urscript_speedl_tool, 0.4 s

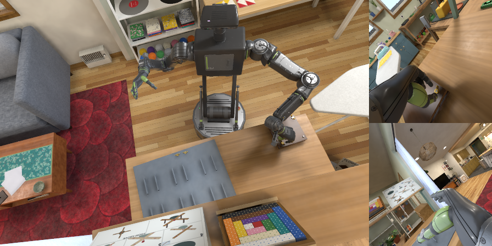R -356 1015 656, 54 8 -84, -78 -32 -54, 96, tips 15 -12 123, 21 106 124, 4 106 125, -13 107 122, -28 104 102. L 410 1294 421, 0 100 0, -98 0 21, 9, tips 15 -30 124, 15 -63 125, 6 -44 74, -10 -40 66, -21 -39 59. Base. Camera 2226, -12 91 40, 99 14 0

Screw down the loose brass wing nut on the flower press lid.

speedl(in_tool([-0.002, 0.002, 0.001, 0.00, 0.00, 0.00]), a=5) # right
rq_move(0) # right
set_thumb([0.000, 0.000, 0.000]) # right
set_index([0.000, 0.000, 0.000]) # right
set_middle([0.000, 0.000, 0.000]) # right
set_ring([0.000, 0.000, 0.000]) # right
set_little([0.000, 0.000, 0.000]) # right
speedl(in_tool([-0.001, 0.001, 0.042, -0.01, 0.00, 1.19]), a=5) # left
rq_move(243) # left
set_thumb([0.000, -0.013, -0.001]) # left
set_index([0.001, 0.006, -0.002]) # left
set_middle([0.000, 0.000, 0.000]) # left
set_ring([0.000, 0.000, 0.000]) # left
set_little([0.000, 0.000, 0.000]) # left
set_base([0.000, 0.000, 0.000])
